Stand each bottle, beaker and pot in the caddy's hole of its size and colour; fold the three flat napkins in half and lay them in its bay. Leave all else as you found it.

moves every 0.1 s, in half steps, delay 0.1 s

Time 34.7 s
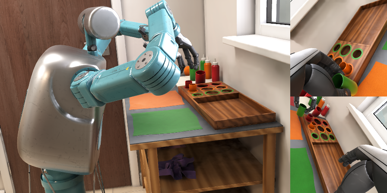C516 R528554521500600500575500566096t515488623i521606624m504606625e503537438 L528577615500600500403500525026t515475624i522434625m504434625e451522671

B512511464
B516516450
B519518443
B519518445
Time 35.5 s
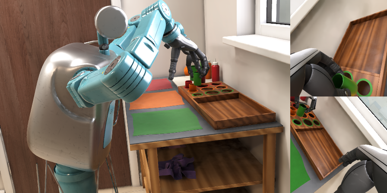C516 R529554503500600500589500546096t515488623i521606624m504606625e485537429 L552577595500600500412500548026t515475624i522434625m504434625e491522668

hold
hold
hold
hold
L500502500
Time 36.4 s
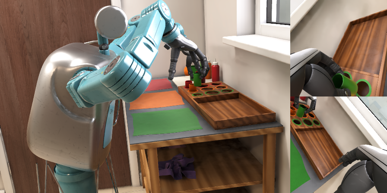C516 R529554503500600500589500546096t515488623i521606624m504606625e486537429 L552579595500600500412500547026t515475624i522434625m504434625e491522667

L498512496
L498510496
L500510496
L499510494
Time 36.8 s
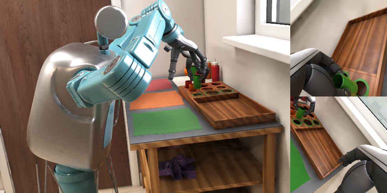C516 R529554504500600500589500546096t515488623i521606624m504606625e486537429 L551581594500600500412500547026t515475624i522434625m504434625e492523667

L500512496
L498512496
L498510496
L498510496502500498500
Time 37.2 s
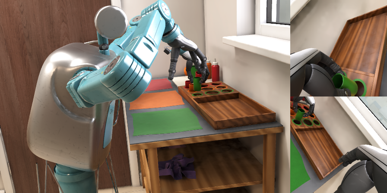C516 R529554504500600500589500546096t515488623i521606624m504606625e486537429 L551584593500600500412500547026t515475624i522434625m504434625e492523667

L498512496
L498512496500500500500
L500510496
L500510496
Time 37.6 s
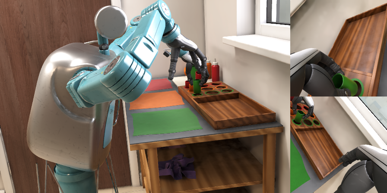C516 R529554504500600500589500546096t515488623i521606624m504606625e486537429 L551586592501600500412500547026t515475624i522434625m504434625e493523666

L500508498
L500506498
L500504500
L500506500
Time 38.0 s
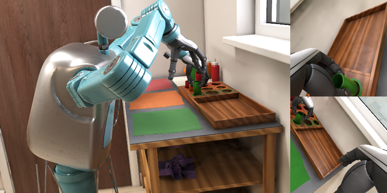C516 R529554503500600500589500546096t515488623i521606624m504606625e486537429 L551587592501600501412500547026t515475624i522434625m504434625e494523666

L498510500
L498512500
L500512500
L500512500
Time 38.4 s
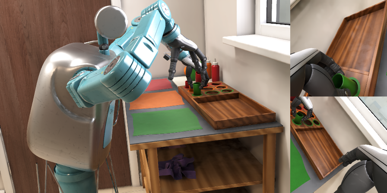C516 R529554503500600500589500546096t515488623i521606624m504606625e486537429 L550590592501600500412500547026t515475624i522434625m504434625e495524666

L500512500
L500510500
L500510500
L500512500
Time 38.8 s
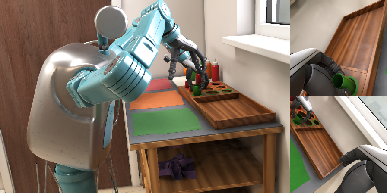C516 R529554503500600500589500546096t515488623i521606624m504606625e486537429 L550592592501600500412500547026t515475624i522434625m504434625e495525666

L500512500
L500512500
L500510500
L500510500
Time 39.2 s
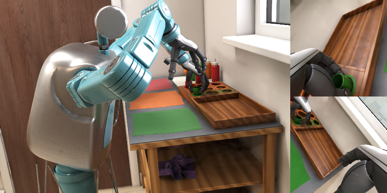C516 R529554503500600500589500546096t515488623i521606624m504606625e486537429 L550595592501600501412500548026t515475624i522434625m504434625e496526665

L500508500
L500500500
hold
hold
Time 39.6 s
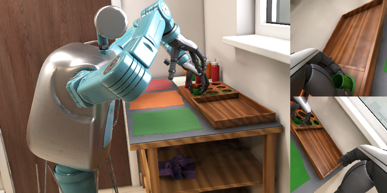C516 R529554503500600500589500546096t515488623i521606624m504606625e486537429 L550595592501600501412500547026t515475624i522434625m504434625e496525665

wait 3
Lt502487497i499509498m501505498
Lt501495499i499504499m500502499
Lt500501500i500499500m500499500
hold
Lt500501500i500498500m500498500
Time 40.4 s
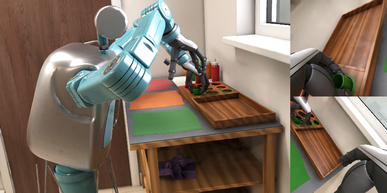C516 R529554503500600500589500546096t515488623i521606624m504606625e485537429 L550595592501600500412500547030t515477624i521432625m504432625e496525665

Lt500502500i500498500m500498500
Lt500504500i500495500m500495500
Lt500510500i500490500m500489500
Lt500508500i500490500m500490500
hold
Lm501497500
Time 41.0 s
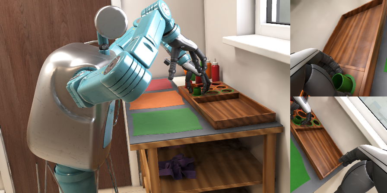C516 R529554503500600500589500546096t515488623i521606624m504606625e486537429 L550595592501600500412500547049t515486624i521422625m503422625e496526665

hold
hold
hold
L500490500
L500476500
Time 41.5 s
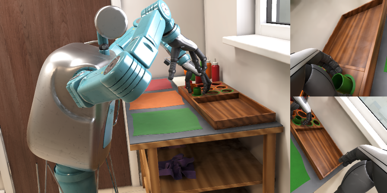C516 R529554504500600500589500546096t515488623i521606624m504606625e486537429 L550594592500600500412500547051t515487624i521420625m504420625e496525665

L500456502
L500442504t500502500i500497500m500498500
L503444516504496500500t500508500i500492500m500492500
L507454530506494499500t500511500i500489500m500489500
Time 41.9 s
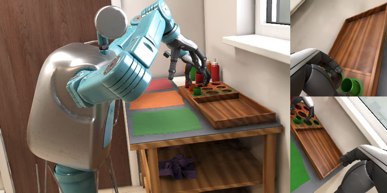C516 R529554503500600500589500546096t515488623i521606624m504606625e485537429 L551584593501600501411500547057t515489624i522417625m504417625e492521666

L510470547506490499500
L512484563508488499500
L512492571510486499500
L514494571510484499500
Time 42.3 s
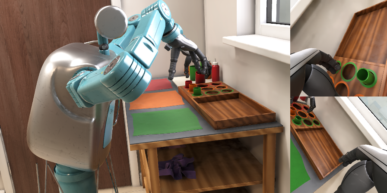C516 R529554504500600500589500546096t515488623i521606624m504606625e486537429 L553579607501600508407498538074t515498624i522409625m504409625e486522670

L515496573510484499500e480520522
L515494573510486499500
L515494573510486501500
L514494571512484501500
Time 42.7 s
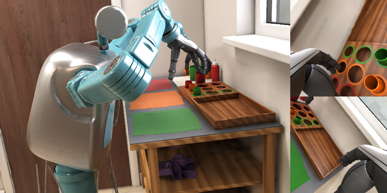C516 R529554503500600500589500546096t515488623i521606624m504606625e486537429 L556578623500599514404496527074t515498624i522409625m504409625e482526675

L515494573512484499500
L515496573512486499500
L516500571510486499500
L520506566508488499500
